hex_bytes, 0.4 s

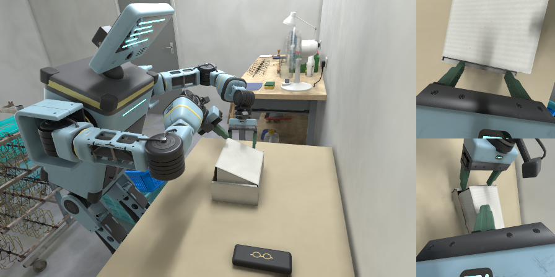R 30 447 905, 65 75 14, 76 -62 -21, 0. L 100 539 965, -11 91 -41, -96 0 27, 90. Base. Camera 1452, -4 45 89, 100 8 0

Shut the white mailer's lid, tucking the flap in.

7F1813829800800800FF58008008008008008002F0800800800
